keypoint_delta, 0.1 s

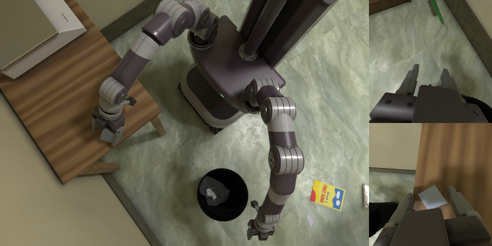R -281 833 115, -35 82 -45, -79 -1 61, 80. L 317 1111 -301, 0 83 -56, -100 0 0, 52. Camera 1477, 0 98 18, 100 0 0

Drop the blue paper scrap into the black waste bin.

R500506500500500500500500500
